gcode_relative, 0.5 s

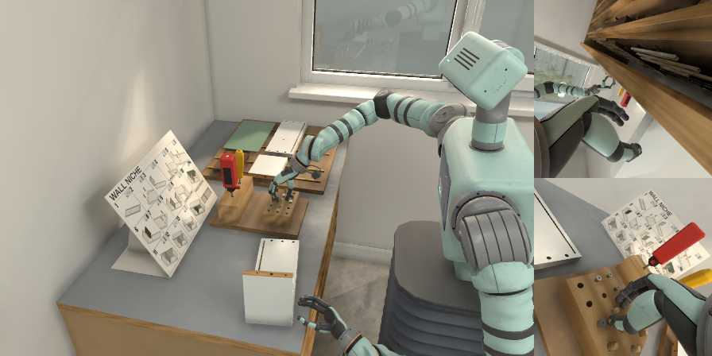R 536 -256 79, 3 1 -100, 94 34 3, 20, tips 13 23 104, 20 56 105, 6 55 105. L 386 177 52, 95 10 31, -11 99 0, 40, tips 12 -13 104, 20 -65 105, 6 -65 105. Base. Camera 268 936 912, 22 -82 -52, -97 -25 -2

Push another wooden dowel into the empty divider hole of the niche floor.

T1 G91 G1 X0.0 Y0.0 Z0.0 A0.0 B0.0 C0.0 S9.5
T1 M100 (thumb) -0.6 5.0 0.0
T1 M100 (index) 0.0 -5.6 0.0
T1 M100 (middle) 0.2 -6.2 0.1
